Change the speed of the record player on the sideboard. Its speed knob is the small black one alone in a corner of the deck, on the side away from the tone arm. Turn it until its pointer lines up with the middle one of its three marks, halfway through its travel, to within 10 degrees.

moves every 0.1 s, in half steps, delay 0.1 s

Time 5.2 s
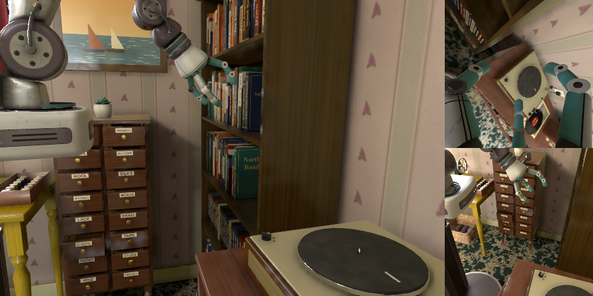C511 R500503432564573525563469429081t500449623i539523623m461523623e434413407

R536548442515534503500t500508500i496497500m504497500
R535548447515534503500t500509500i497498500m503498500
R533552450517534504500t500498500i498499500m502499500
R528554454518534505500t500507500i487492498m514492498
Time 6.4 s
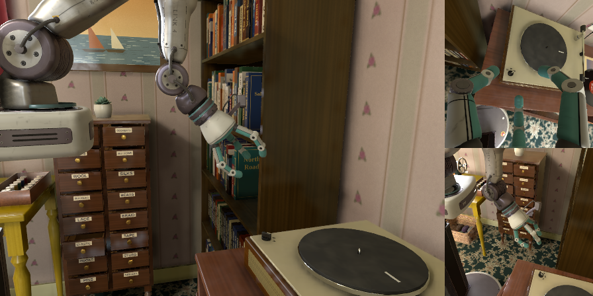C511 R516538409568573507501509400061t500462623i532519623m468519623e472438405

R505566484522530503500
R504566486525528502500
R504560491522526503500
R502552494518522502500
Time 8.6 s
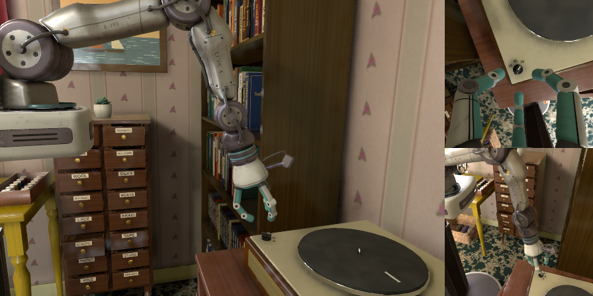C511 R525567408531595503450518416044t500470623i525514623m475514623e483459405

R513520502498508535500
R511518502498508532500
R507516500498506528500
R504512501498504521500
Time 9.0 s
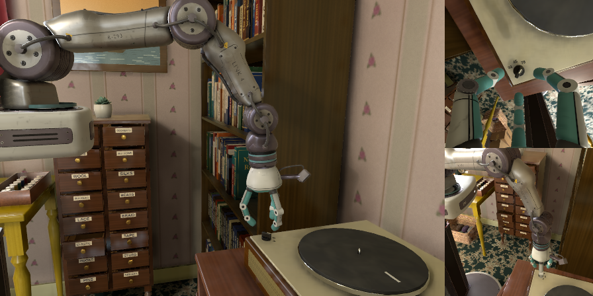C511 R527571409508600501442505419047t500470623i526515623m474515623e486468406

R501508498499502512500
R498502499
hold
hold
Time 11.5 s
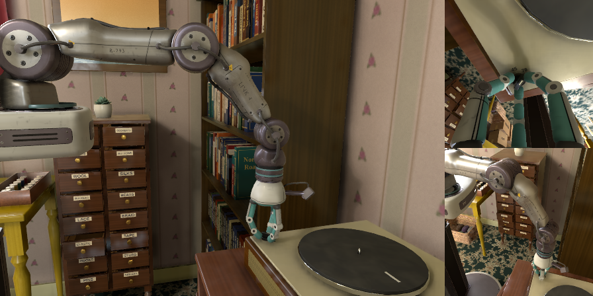C511 R527579409500600500444500417016t500486624i513507624m487508624e487480406

Rt500519488i474485480m525486481
Ri477486482
Rt500518489i476486481
Rt500519488i475486480m524486481
R500500500500498500500i474485479m525486480
R500500500500486500500t500520487i474485478m525485479
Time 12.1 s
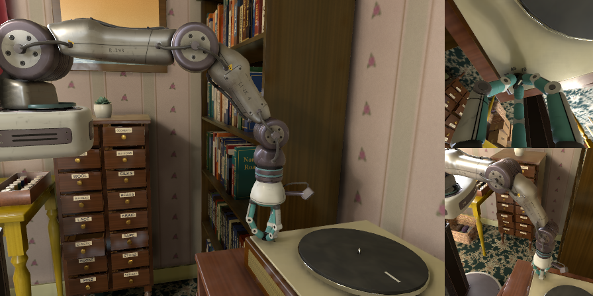C511 R527578409500600500444500417010t500488622i510506622m490506622e487480406

R502500501500470500500t500521486i473484476m526485477
R501500503500454500500
R501500503500442500500t500522484i472484474m527484475
R499500502500436500500t500523484i471483473m528484474
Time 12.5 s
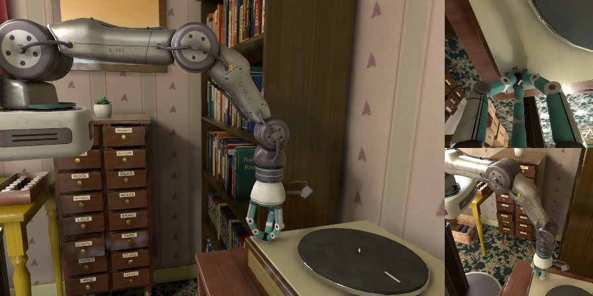C511 R527578408500600500460500408009t500488622i510506622m490506622e487480406

R499500502500436500500
R499500502500436500500
R499500502500438500500
R499500502500450500500
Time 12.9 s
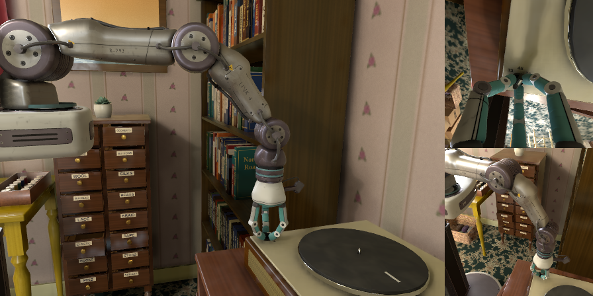C511 R527578408500600500504500400009t500488622i510506622m490506622e487480406

R499500502500466500500
R499500502500482500500
hold
hold
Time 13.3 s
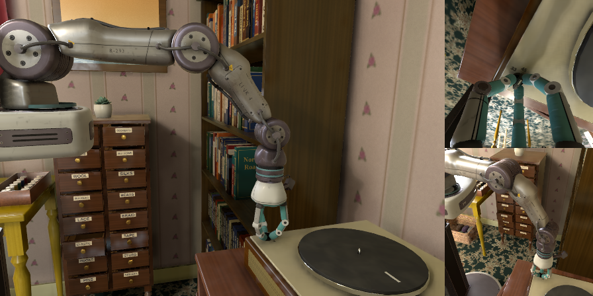C511 R527578409500600500529500404009t500488622i510506622m490506622e487480406

Ri472484474m527484475
R497498501t500514491i480489484m519489485
R497496501t500495499i501500497m499501497
R497492501t500481501i516510501m484509501
R496486502t500478502i520511502m480511502
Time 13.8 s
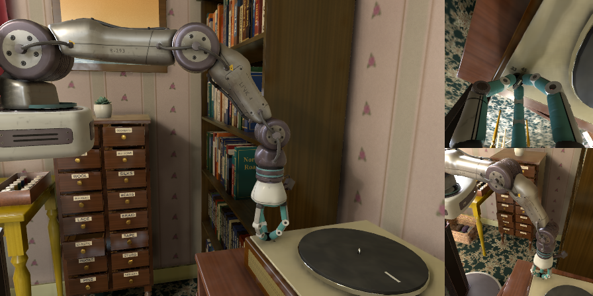C511 R527578408500600500530500405011t500487621i510506621m489506621e487480406

R496478502501500498500i520512502m480512502
R497470501501500491500t500493501i510505501m491505501
R497460498502500482500i503502500
R488452497503500473500i499500500m501499500
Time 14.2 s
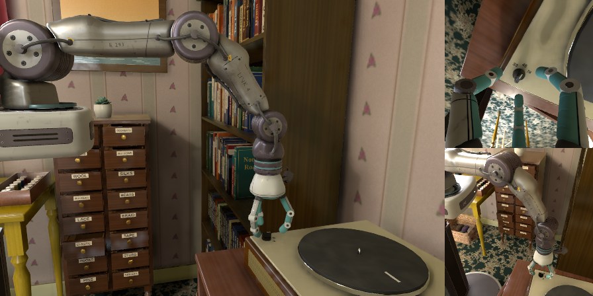C511 R527573409504600500530499405054t500467623i530517623m470517623e487475406

R481446497503500466500
R476448496504500464500
R472454496503500466500
R467460495503500466500
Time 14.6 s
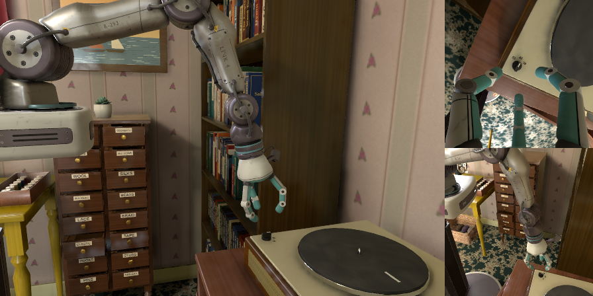C511 R524563409527596502529494404053t500467624i529517623m471517623e483459405

R464462496503500463500
R463466495503500463500
R463470495503500466500
R467478495503500471500
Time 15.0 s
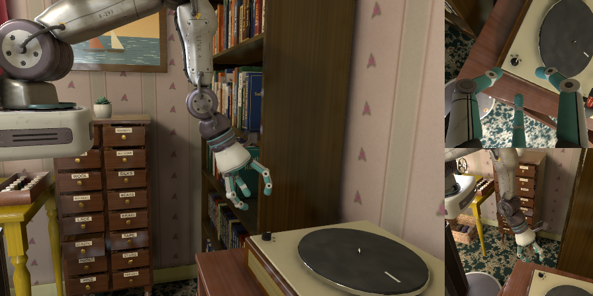C511 R517555408551586505527489404052t500467624i529517623m471516623e479450405

R476484496503500478500
R488492497501500488500
hold
hold
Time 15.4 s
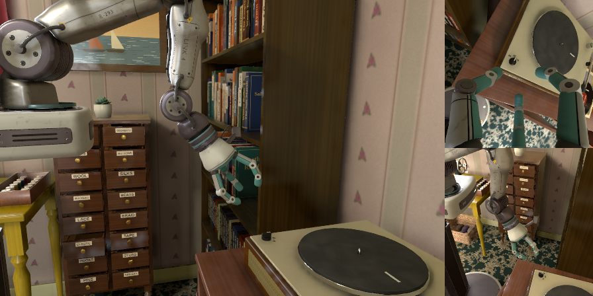C511 R513552408561579506526487404052t500467624i529517623m471516623e479450405

hold
hold
hold
hold
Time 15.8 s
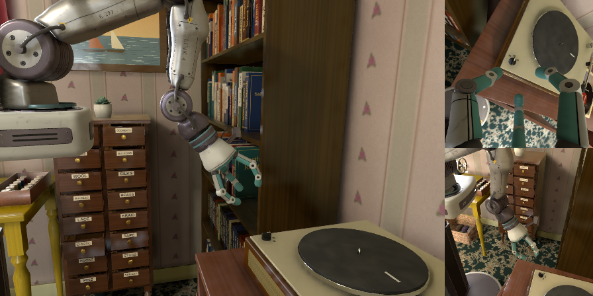C511 R513552408561579506526487404052t500467624i529517623m471516623e480450405

hold
hold
hold
hold
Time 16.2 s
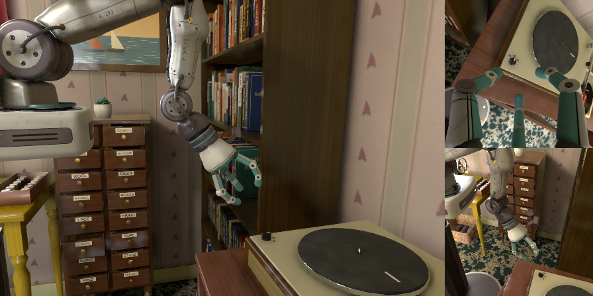C511 R513552408561579506526487404052t500467624i529517623m471516623e480450405

done
